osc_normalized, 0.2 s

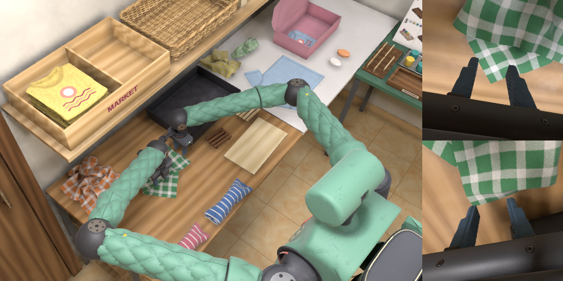R 825 -98 875, 0 0 -100, 100 -1 0, 40. L 771 77 881, 0 0 -100, 1 -100 0, 40. Base. Camera -25 700 2474, 39 -46 -80, -73 -68 4

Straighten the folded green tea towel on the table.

[-0.031, 0.009, -0.020, 0.000, 0.001, 0.015, 0.27, -0.065, -0.035, -0.021, 0.000, 0.000, 0.195, 0.27, 0.000, 0.000, 0.000]
